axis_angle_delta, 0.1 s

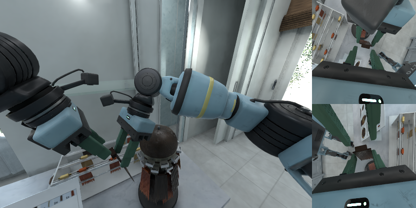R 439 71 368, -28 39 -88, 82 57 0, 45. L 418 108 417, 27 -38 -88, -81 -58 0, 39. Base. Camera 213 -7 596, 94 -7 -34, -7 -100 0

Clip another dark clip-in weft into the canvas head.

right position: 0.2 -3.1 -1.4; rotation: 0.17 0.15 -0.97 3.1; gripper: 3.4
left position: 0.5 1.5 1.1; rotation: 0.12 0.10 0.99 4.6
base: 0.0 0.0 0.0
